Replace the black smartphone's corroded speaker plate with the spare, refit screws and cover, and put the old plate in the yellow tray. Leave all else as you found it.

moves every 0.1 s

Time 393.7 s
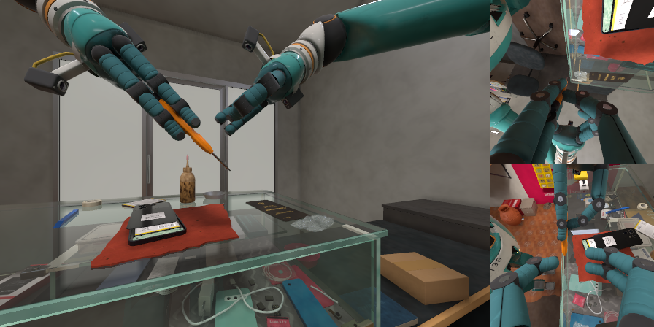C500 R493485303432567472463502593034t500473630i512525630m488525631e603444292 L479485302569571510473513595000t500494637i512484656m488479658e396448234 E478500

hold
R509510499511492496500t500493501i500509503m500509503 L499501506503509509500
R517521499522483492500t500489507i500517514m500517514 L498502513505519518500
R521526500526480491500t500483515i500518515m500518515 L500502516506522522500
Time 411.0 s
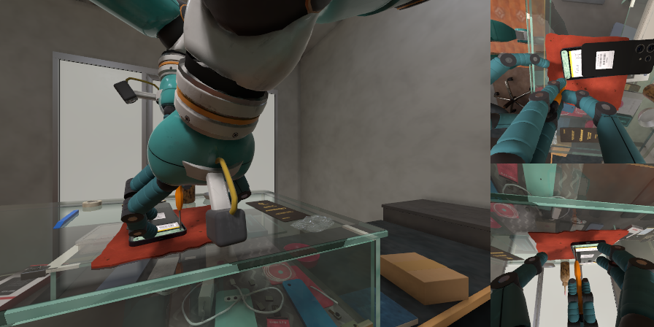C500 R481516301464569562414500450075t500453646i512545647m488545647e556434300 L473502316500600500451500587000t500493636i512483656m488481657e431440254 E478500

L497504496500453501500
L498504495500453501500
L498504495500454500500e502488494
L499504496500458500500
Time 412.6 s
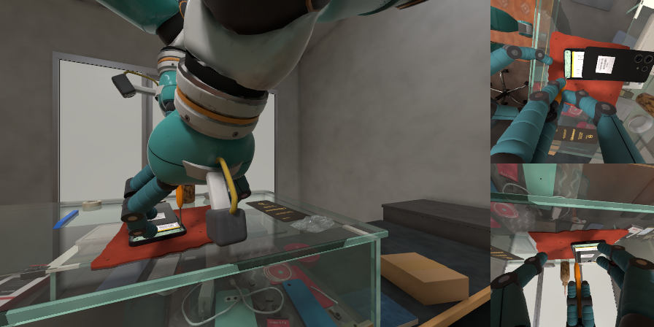C500 R481516301464569562414500450075t500453646i512545647m488545647e556434299 L474501316500600500456500590000t500492636i512482656m488482657e431440254 E478500

L506500502500557500500
L506500501500557500500
L506500500500557500500
L506501499499557499500e501505503
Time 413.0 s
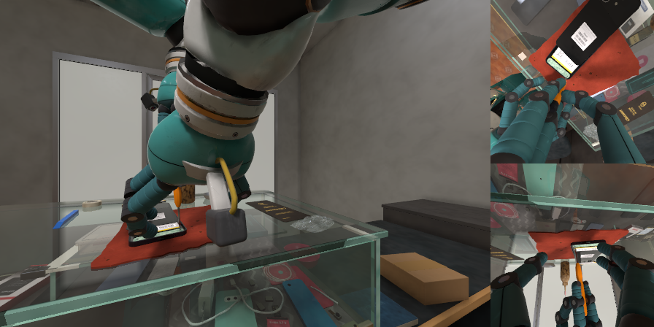C500 R481516301464569562414500450075t500453646i512545647m488545647e556434299 L476501316500600501540500592000t500492636i512482656m488482657e432445256 E478500

L505500497499557499500
L505500496500557500500
L504499495500556500500
L503501494500557499500
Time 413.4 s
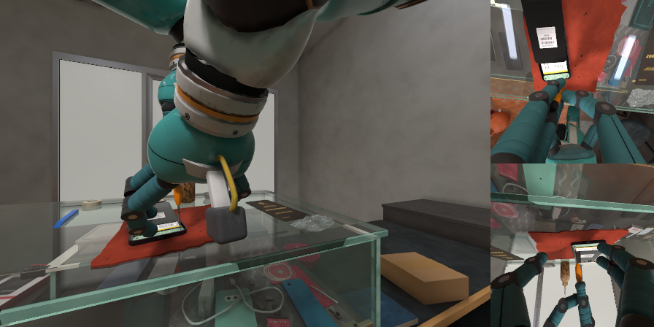C500 R481515301464569562414500450075t500453646i512545647m488545647e556434300 L478500315500600500595500530000t500492636i512482656m488482657e431446257 E478500

L501501494500557499500
L500500494499557500500
L499500494499557500500
L498500494499558500500
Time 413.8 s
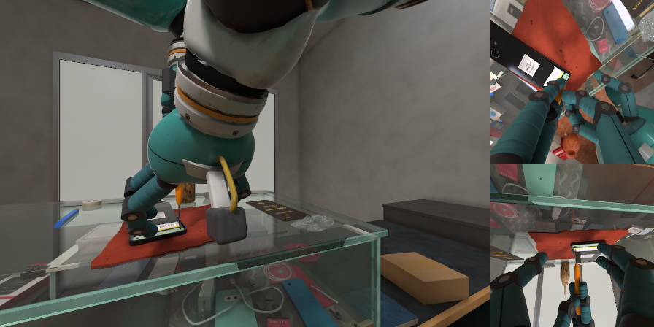C500 R481515301464569562414500450075t500453646i512545647m488545647e556434300 L479500312500600500585500448000t500492636i512482656m488482657e428450257 E478500

L496500495500557499500e493504498
L495500496500556499500e493503498
L494500497499557500500
L494502498499557500500
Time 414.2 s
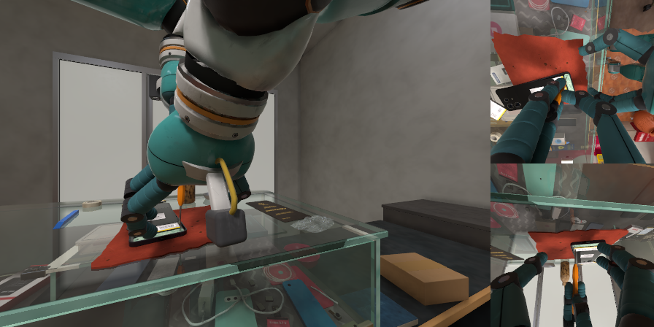C500 R481516301464570562414500450075t500453646i512545647m488545647e556435300 L476501310500600500516500401000t500492636i512482656m488482657e425452257 E478500

L494499500500557500500
L494500501500554500500
L497501500499534500500
L499502500
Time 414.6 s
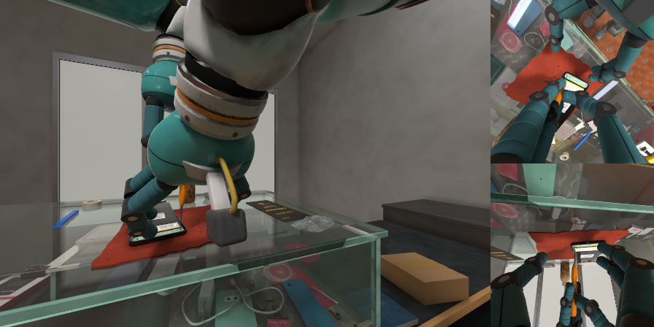C500 R481516301464569562414500450075t500453646i512545647m488545647e556434300 L474501310500600500448500415000t500492636i512482656m488482657e424455257 E478500

hold
L500501500500500500500
hold
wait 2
L500501500
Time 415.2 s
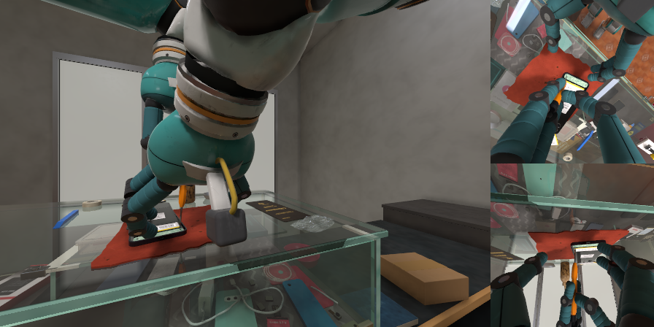C500 R481516301464569562414500450075t500453646i512545647m488545647e556434299 L474501310500600500446499416000t500492636i512482656m488482657e424455257 E478500

L500502500
L500503500
L500502500
L500502500
L500502500
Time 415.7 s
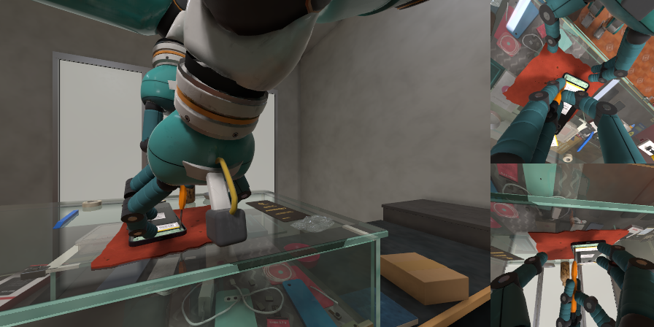C500 R481516301464569562414500450075t500453646i512545647m488545647e556434300 L474502310500600500446500416000t500492635i512482656m488482657e423456257 E478500

L500503500
L500504500
L499504500
L499504500500497500500
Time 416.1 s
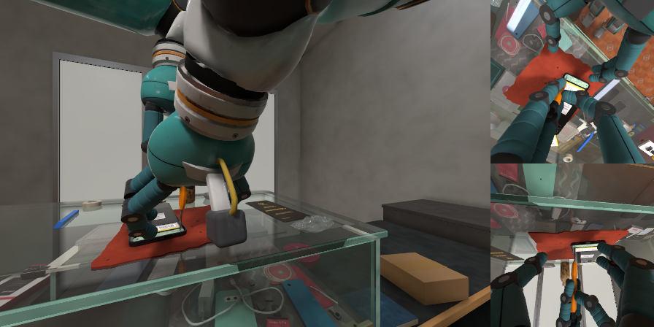C500 R481516301464569562414500450075t500453646i512545647m488545647e556435300 L474502310500600500447500415000t500492635i512482656m488482657e423456257 E478500

L501504499500481500500
L503504499499464500500
L505504500499455501500
L505504501500453501500
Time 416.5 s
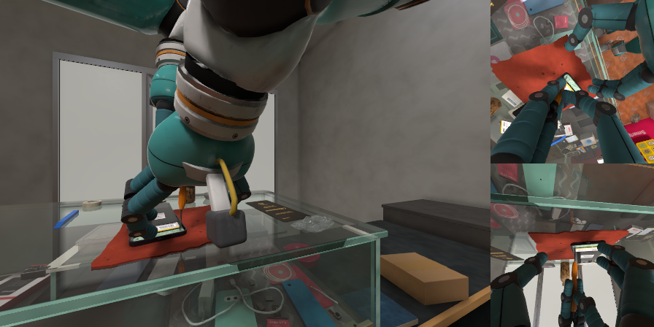C500 R481516301464570562414500450075t500453646i512545647m488545647e556435300 L476502310500600500496500400000t500492635i512482656m488482657e424455257 E478500

L505504502500454500500e505494500
L504504502500454500500
L504504503499453500500
L503504504499453500500
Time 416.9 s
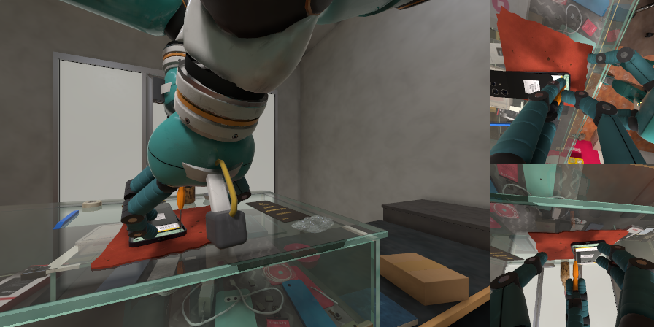C500 R481516301464569562414500450075t500453646i512545647m488545647e556435300 L478502311500600500561500421000t500492635i512482656m488482657e426452257 E478500

L502504505500454500500
L502504505500454500500
L501504505500453500500
L500504505500453500500
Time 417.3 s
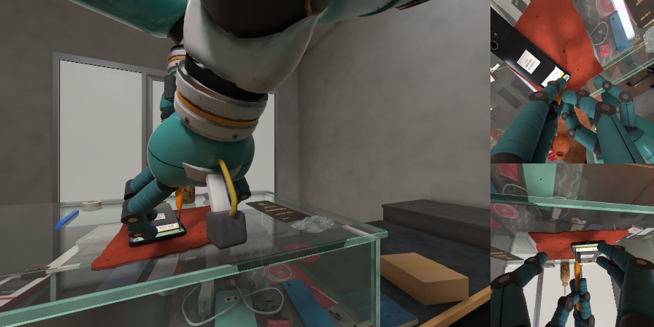C500 R481516301464569562414500450075t500453646i512545647m488545647e556435300 L479502313500600501597500477000t500492635i512482656m488482657e429450257 E478500

L499504505499454500500
L499504505499454500500
L498504505500453500500
L497504504500453500500e502493499
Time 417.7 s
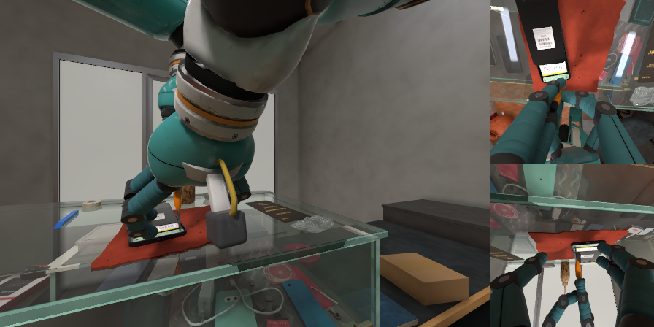C500 R481516301464569562414500450075t500453646i512545647m488545647e556435299 L478502315500600500590500544000t500492635i512482656m488482657e431449257 E478500

L496504503500454500500
L495504503500454500500
L495503503500454500500
L495504502500454500500
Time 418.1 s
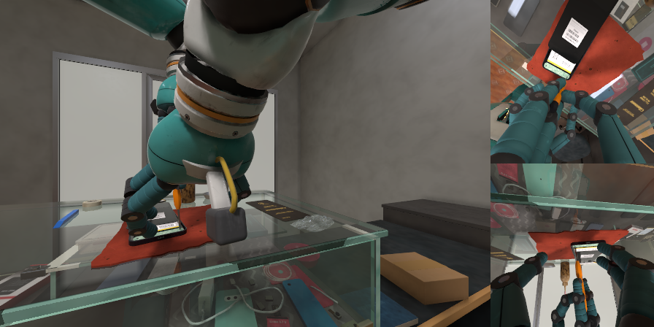C500 R481515301464569562414500450075t500453646i512545647m488545647e556434300 L476502317500600500542500591000t500492635i512482656m488482657e431445256 E478500

L495504500500454500500
L495504500500454500500
L495504499500453501500
L495504498500453501500
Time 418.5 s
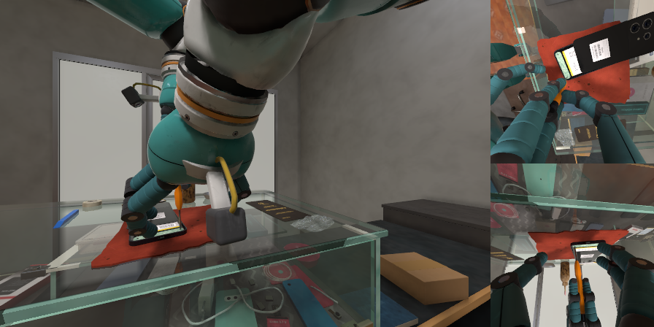C500 R481515301464569562414500450075t500453646i512545647m488545647e556434300 L474502316500600500475500597000t500493635i512482656m488482657e431443255 E478500

L495504497501454500500
L495504497501454500500
L496504496500453500500
L497504496499453500500e502489495
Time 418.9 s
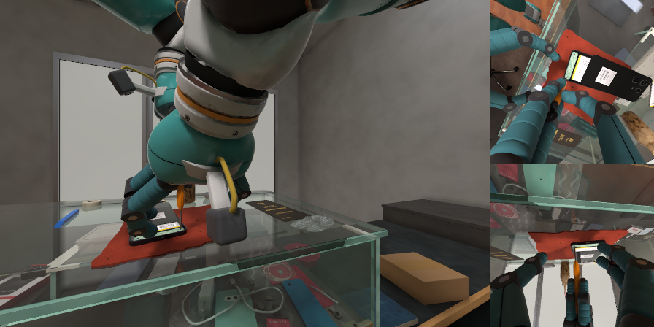C500 R481515301464569562414500450075t500453646i512545647m488545647e556434300 L472502315500600500419500559000t500492635i512482656m488482657e430439253 E478500

L498504496500454501500
L499504495500457501500
L499504497500472501500
L499504499
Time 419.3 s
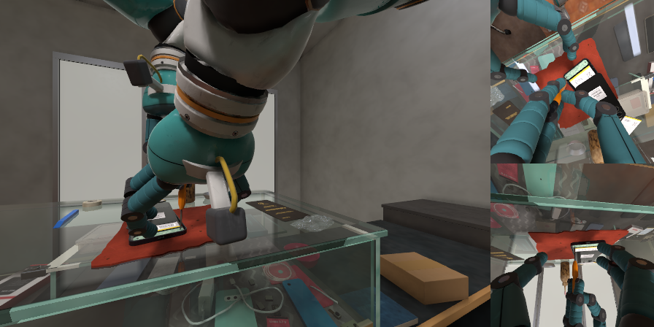C500 R481515301464569562414500450075t500453646i512545647m488545647e556434300 L472502313500600500401500514000t500492635i512482656m488482657e431435251 E478500

hold
hold
L499500500
L499497501499503500500
L500497503500523500500
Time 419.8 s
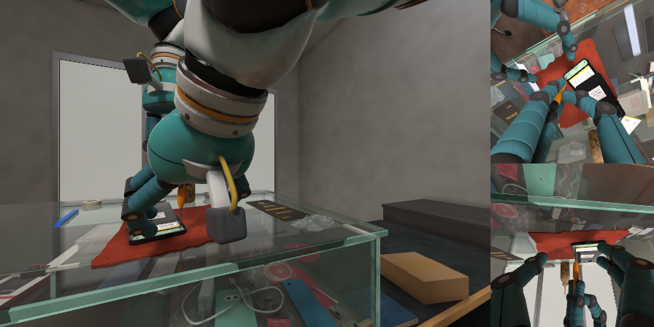C500 R481515301464569562414500450075t500453646i512545647m488545647e556434300 L472501313500600500402500519000t500492635i512482656m488482657e431434251 E478500

L502498505500545500500
L502500506500555500500
L503501506500557500500
L504500506500557499500
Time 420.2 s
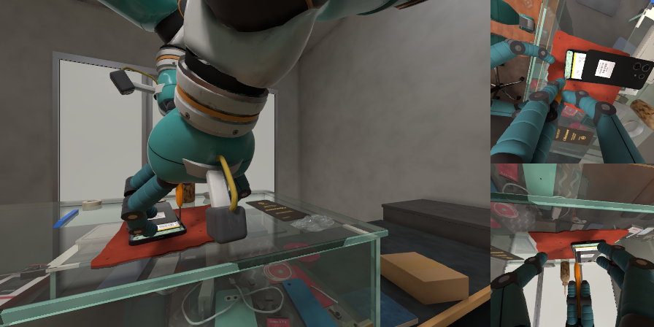C500 R481515301464569562414500450075t500453646i512545647m488545647e556434300 L473501316500600501447499585000t500492636i512482656m488482657e430439253 E478500

L506500504499557499500
L506500502499557500500
L507500501500557500500
L507500500500557500500e502505502
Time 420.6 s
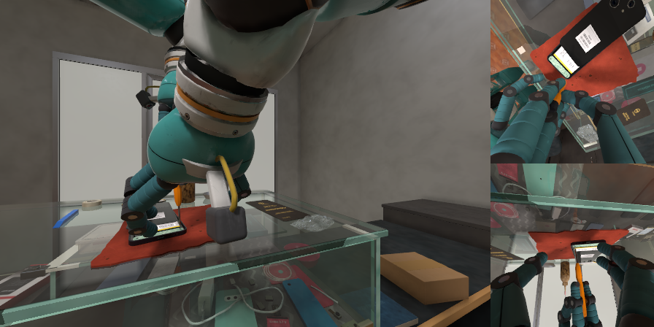C500 R481515301464569562414500450075t500453646i512545647m488545647e556434300 L476500316500600500530500595000t500492635i512481656m488482657e431444256 E478500

L506501499500557500500e501505502
L505500497500556499500e499506502
L505501496499556499500e497507502
L504500495500557500500e497506501
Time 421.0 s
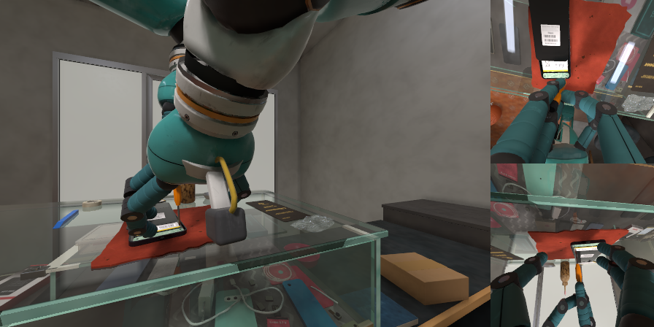C500 R481515301464570562414500450075t500453646i512545647m488545647e556434300 L478501315500600500591500540000t500492635i512481656m488482657e431446257 E478500

L503501494500557500500e496507501
L502498494500557499500e495504500
L500502494499557499500
L498501494499558500500
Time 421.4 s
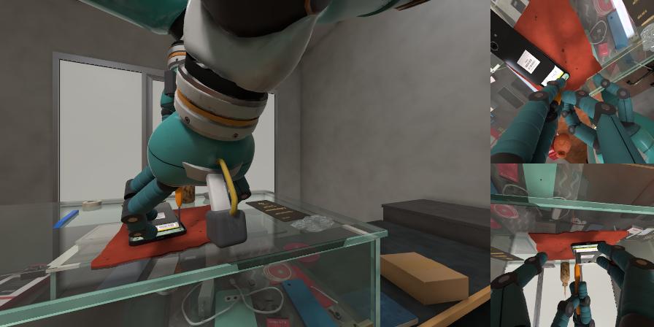C500 R481516301464570562414500450075t500453646i512545647m488545647e556435300 L479501312501600500590499457000t500492635i512481656m488483657e429449257 E478500

L497499494500557500500
L496500494499557500500
L495500495499557500500
L495500497499556499500
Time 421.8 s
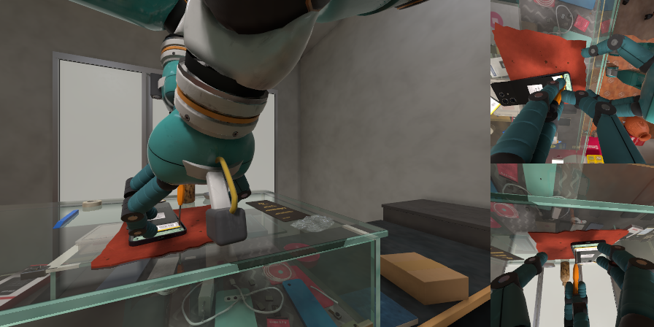C500 R481515301464569562414500450075t500453646i512545647m488545647e556434300 L477500310500600500526500403000t500492635i512481656m488482657e426452257 E478500

L493500498500557499500
L493500500500557500500
L494500500500553500500
L497501500499533500500
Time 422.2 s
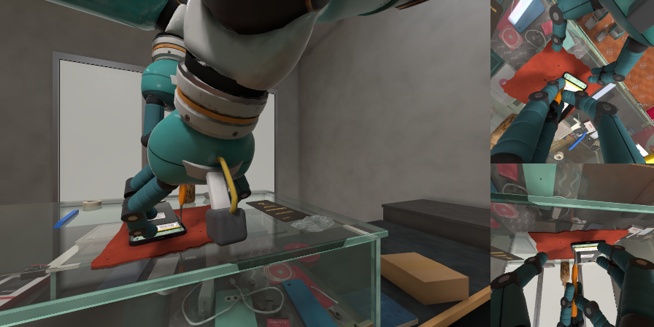C500 R481515301464569562414500450075t500453646i512545647m488545647e556434300 L474500310500600500450500413000t500492635i512481656m488482657e423455257 E478500

L499502500
L500501501500502500500
hold
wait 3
L500501500
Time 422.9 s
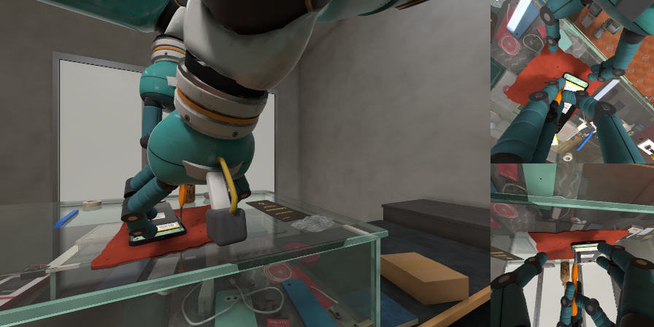C500 R481515301464569562414500450075t500453646i512545647m488545647e556434300 L474501310500600500446500416000t500492635i512481656m488483657e423456257 E478500

L500502500e500497499
L500502500
L501501500
L500503500
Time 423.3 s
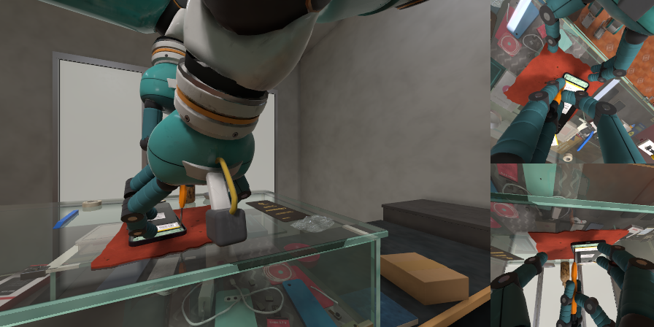C500 R481516301464569562414500450075t500453646i512545647m488545647e556434300 L474502310500600500446500416000t500492635i512481656m488483657e423455257 E478500

hold
L500502500
L500503500
hold
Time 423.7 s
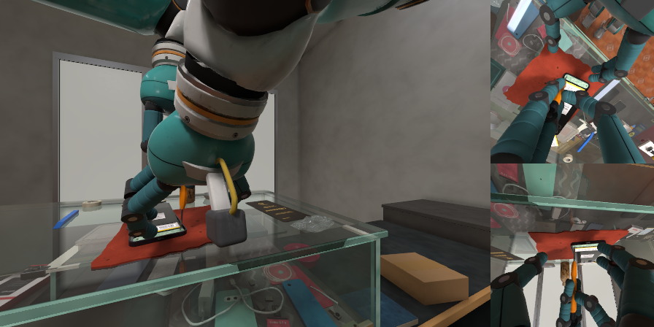C500 R481516301464569562414500450075t500453646i512545647m488545647e556435300 L474502310500600500446500416000t500492635i512481656m488483657e423456257 E478500

L500503499500497500500
L502503499500481501500
L504503499499464501500
L505503500499455500500
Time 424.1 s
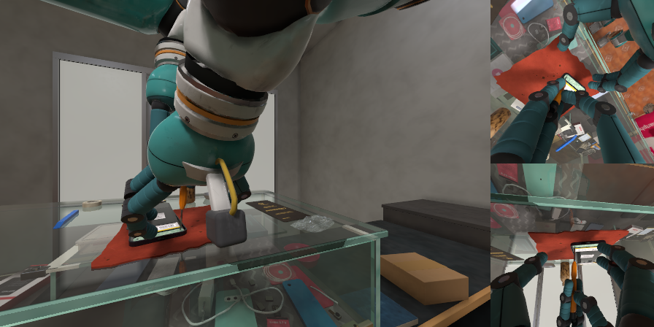C500 R481516301464570562414500450075t500453646i512545647m488545647e556435300 L476502310500600500479500402000t500492635i512481656m488483657e424455257 E478500

L505503501500453500500
L505503502500453500500
L505503503500454500500
L504502503500455501500
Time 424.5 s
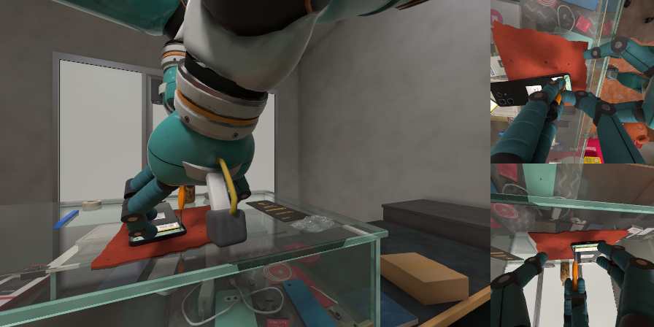C500 R481516301464569562414500450075t500453646i512545647m488545647e556435300 L478502311500600500546500411000t500492635i512481656m488483657e426453257 E478500

L504502504500455501500
L503502505500454500500
L502502505500454500500
L501502505500453500500
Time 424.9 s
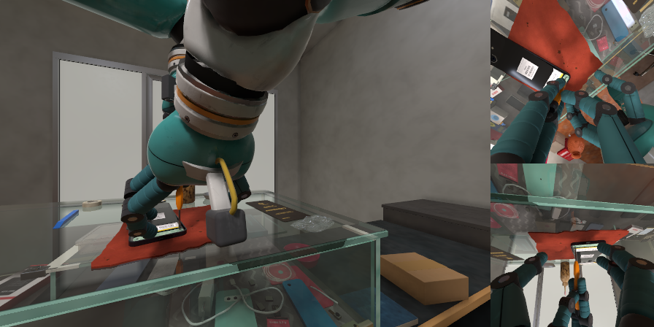C500 R481516301464569562414500450075t500453646i512545647m488545647e556434300 L479502313500600500592500460000t500492635i512481656m488483657e428452258 E478500

L500502505500454500500e505493499
L499501506500454500500
L499501505500454500500
L498502505500454500500
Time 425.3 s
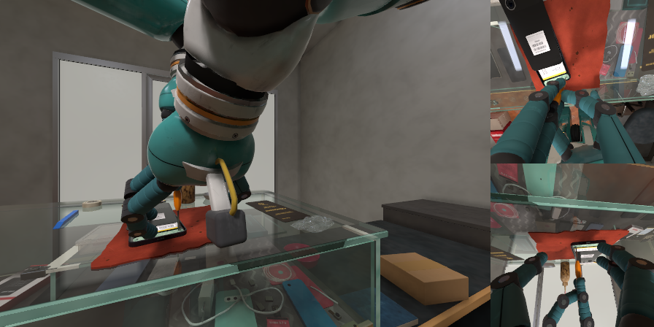C500 R481516301464569562414500450075t500453646i512545647m488545647e556435299 L478503315500600500596500528000t500492635i512481656m488483657e431449257 E478500

L497502505501454500500
L496501504501455500500
L496501503500455500500
L495501503500454500500
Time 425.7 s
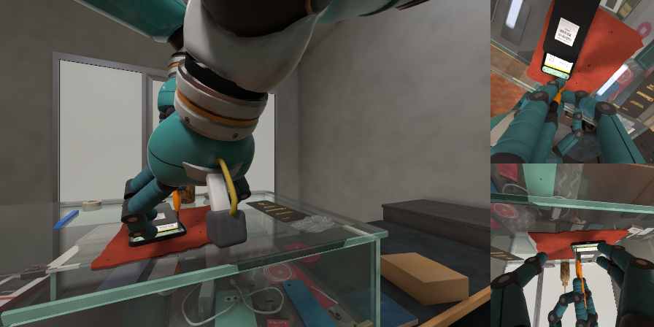C500 R481516301464569562414500450075t500453646i512545647m488545647e556435299 L477503317500600500557500582000t500492635i512481656m488483657e431447257 E478500

L495501502500454500500
L495502500500454500500
L495502499501455501500
L495501499501455501500
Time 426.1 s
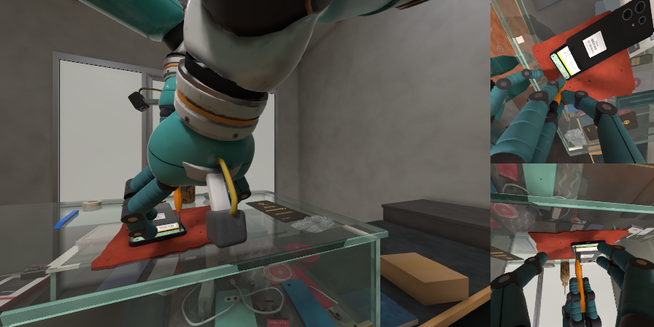C500 R481516301464569562414500450075t500453646i512545647m488545647e556435299 L475503317499600500492500600000t500492635i512481656m488483657e431445256 E478500

L495501498500454500500e498490495
L495502497500454500500
L496502497500455500500
L497501496500455500500
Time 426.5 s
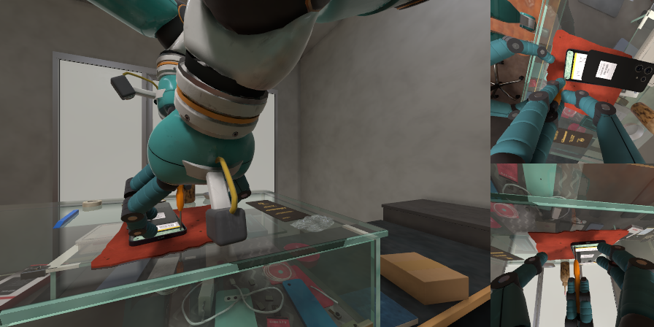C500 R481515301464569562414500450075t500453646i512545647m488545647e556434300 L473502315500600500430500572000t500492635i512481656m488483657e430441254 E478500

L497501495500454500500
L498501495500454501500
L499501495500458501500
L500501497500473500500
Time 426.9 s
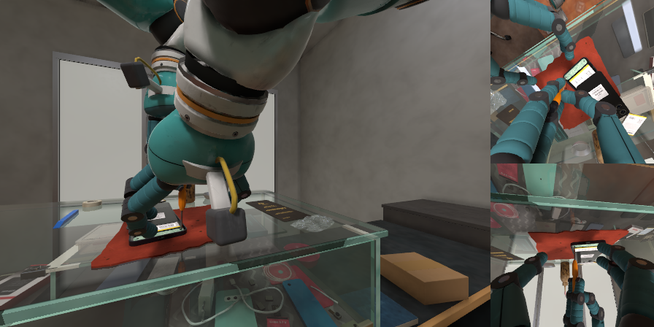C500 R481515301464569562414500450075t500453646i512545647m488545647e556434300 L472502313500600500401500516000t500492635i512481656m488483657e430437252 E478500

hold
hold
hold
L500498500
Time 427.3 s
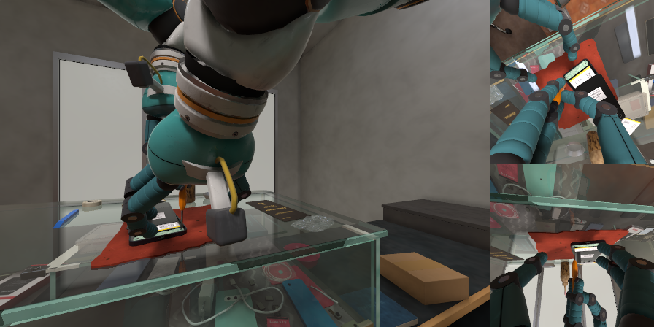C500 R481515301464569562414500450075t500453646i512545647m488545647e556434300 L472502313500600499401500513000t500492635i512481656m488483657e430436251 E478500

L500495501500504501500
L501495503501524500500
L501498506500546500500
L501500507500555500500
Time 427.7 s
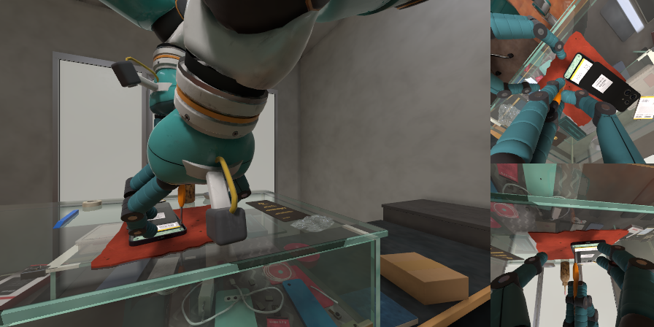C500 R481515301464569562414500450075t500453646i512545647m488545647e556434300 L472501315499600500417500555000t500492635i512481656m488483657e430438253 E478500

L504500507500556499500
L505500505500557499500
L506500504500557500500e505507505
L507499503500557500500
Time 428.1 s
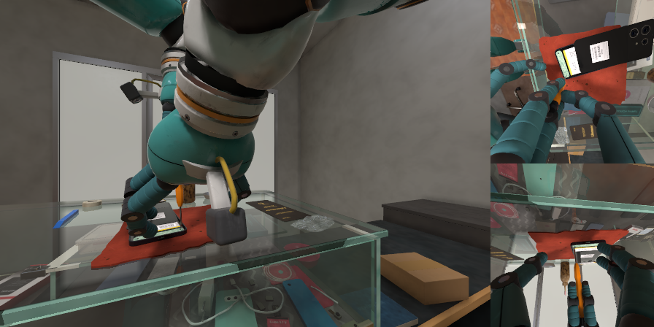C500 R481515301464569562414500450075t500453646i512545647m488545647e556434300 L475500317500600500487500599000t500492635i512481656m488483657e431443255 E478500

L507499501500557500500
L507501499500557500500
L506500498500556500500
L506500497499556500500
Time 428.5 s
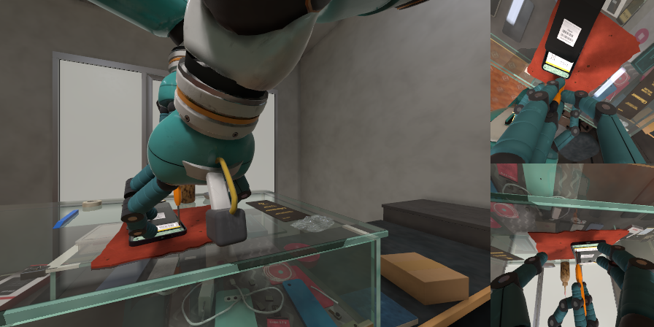C500 R481516301464569562414500450075t500453646i512545647m488545647e556434300 L477500316500600500566500575000t500491635i512481656m488483657e432446257 E478500

L506500496499557500500
L504500495500558499500
L503501494500557499500
L501500493500557500500
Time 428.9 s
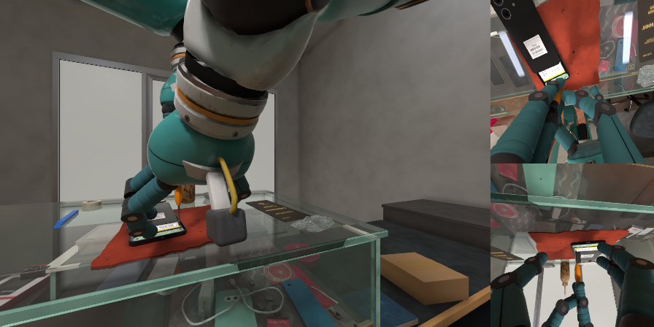C500 R481516301464569562414500450075t500453646i512545647m488545647e556434300 L479500314500600500600500498000t500492635i512481656m488484657e431449257 E478500

L500499493499557500500
L499500493499557500500e494503499
L497500493499557499500e493503498
L495500494499556499500e492505499
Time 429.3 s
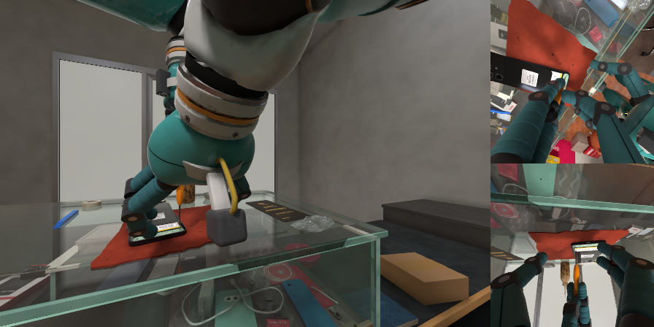C500 R481516301464569562414500450075t500453646i512545647m488545647e556435299 L478500311500600500564500423000t500492635i512481656m488484657e428451257 E478500

L495500496500557500500e493506499
L494501497500557500500e493507500
L493498498500557500500e494505499
L493501499499557500500e495506500
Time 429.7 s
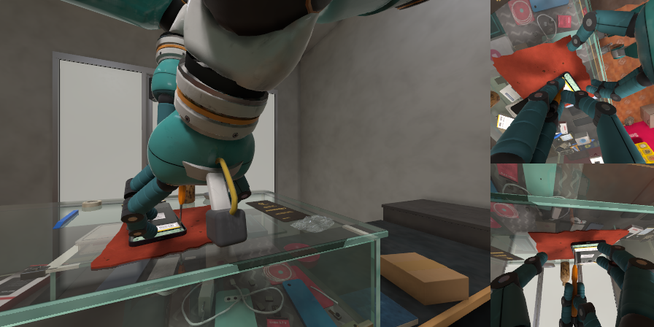C500 R481516301464569562414500450075t500453646i512545647m488545647e556434299 L476500310500600500484500401000t500491635i512481656m488483657e424454257 E478500

L494500500499553500500
L496501501499534500500
L499501501
L500501500
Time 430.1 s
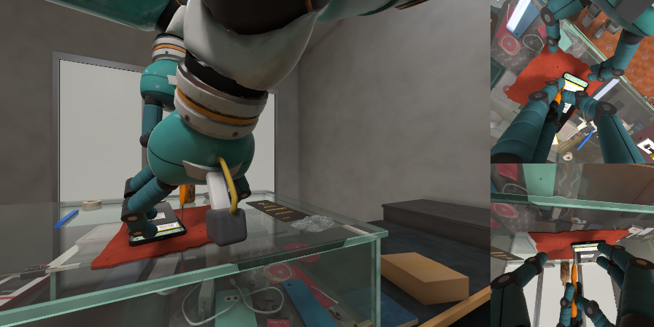C500 R481515301464569562414500450075t500453646i512545647m488545647e556434300 L474500310500600500446500416000t500492635i512481656m488484657e424455257 E478500

hold
hold
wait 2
L500501498
L500502497
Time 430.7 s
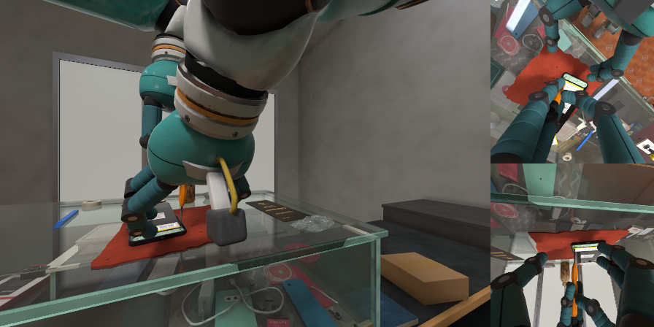C500 R481516301464569562414500450075t500453646i512545647m488545647e556434300 L474501309500600500447499415000t500492635i512481656m488484657e423455257 E478500

L499503498
L499502500
L500502501
L500502500
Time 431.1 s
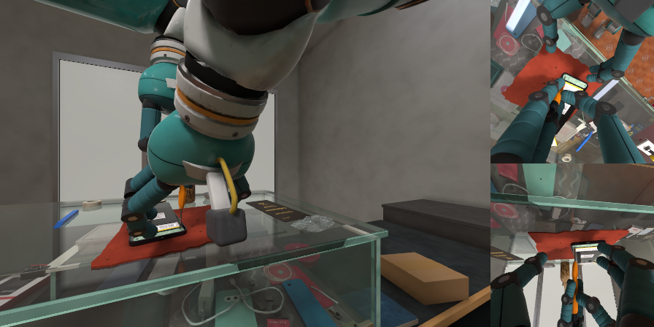C500 R481516301464569562414500450075t500453646i512545647m488545647e556434300 L474502309500600500447500415000t500491635i512480656m488484657e423456257 E478500

L500502500
L500503500
hold
L500503500500497500500
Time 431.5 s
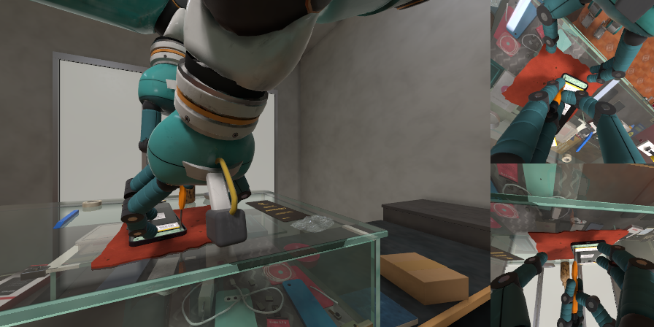C500 R481516301464569562414500450075t500453646i512545647m488545647e556434300 L474502309500600500447500415000t500492635i512481656m488484657e422456257 E478500

L502503499500481500500
L505503498500464500500
L506502499499456500500
L506502500499455501500
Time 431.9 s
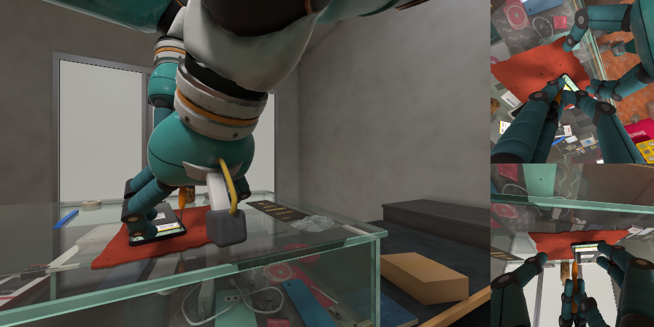C500 R481516301464570562414500450075t500453646i512545647m488545647e556435300 L476502309501600500496500400000t500492635i512481656m488484657e423455257 E478500

L506502502500454501500
L506502503500454500500
L505503504500453500500
L504503505500454501500
